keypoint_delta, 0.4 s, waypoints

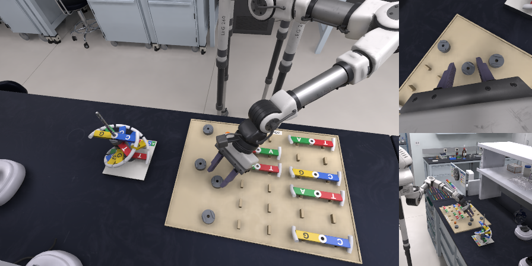R 19 593 225, -52 76 -38, -60 -1 80, 49. Base. Camera 668, -5 84 53, 100 6 0

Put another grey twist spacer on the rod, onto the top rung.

R500545499
